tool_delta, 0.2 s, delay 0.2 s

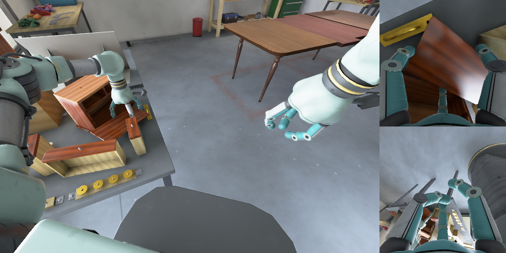R 224 273 256, -7 95 30, -55 22 -81, 22, tips 0 9 131, 27 5 150, -18 10 146. L -280 493 526, 2 100 -7, 55 -7 -83, 129, tips 0 77 147, 59 -33 149, -63 -36 148. Base. Head 13 47. Camera 1322, 0 73 68, 100 0 0

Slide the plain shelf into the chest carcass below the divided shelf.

R500500500500500500500t500499502i500500500m500500500 L502509418500500500485t500480503i487511502m518519503 B500500500
